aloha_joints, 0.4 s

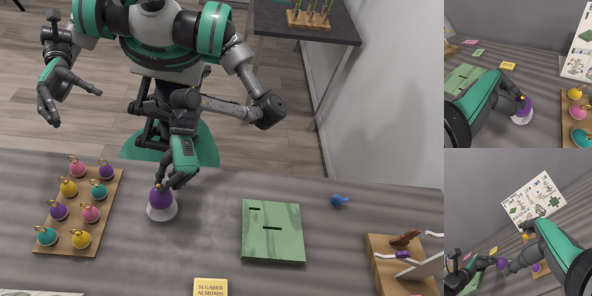R joints 52 23 -19 137 30 -79 97, 536 -32 249, 36 87 -33, 93 -37 2, 96, tips 15 -12 123, 21 106 124, 4 106 125, -13 107 122, -28 104 102. L joints 66 47 -35 118 32 -92 99, 626 199 119, 41 -40 -82, -69 -72 0, 4, tips 16 -30 125, 16 -53 126, 7 -45 64, -10 -43 57, -22 -42 52. Torso joints 115. Camera 979 367 750, -63 -7 -77, -21 97 9
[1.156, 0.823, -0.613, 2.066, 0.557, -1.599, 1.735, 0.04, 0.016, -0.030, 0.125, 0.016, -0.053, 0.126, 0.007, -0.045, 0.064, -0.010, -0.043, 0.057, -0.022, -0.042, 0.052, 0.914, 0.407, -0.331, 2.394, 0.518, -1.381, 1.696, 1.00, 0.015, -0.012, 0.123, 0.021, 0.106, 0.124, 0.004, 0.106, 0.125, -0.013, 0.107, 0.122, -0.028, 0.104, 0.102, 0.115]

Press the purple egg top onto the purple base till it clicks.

[1.182, 0.810, -0.607, 2.060, 0.570, -1.629, 1.724, 0.00, 0.017, -0.041, 0.122, 0.018, -0.042, 0.122, 0.007, -0.045, 0.063, -0.010, -0.043, 0.057, -0.021, -0.042, 0.051, 0.915, 0.406, -0.331, 2.394, 0.518, -1.381, 1.696, 1.00, 0.015, -0.012, 0.123, 0.021, 0.106, 0.124, 0.004, 0.106, 0.125, -0.013, 0.107, 0.122, -0.028, 0.104, 0.102, 0.115]
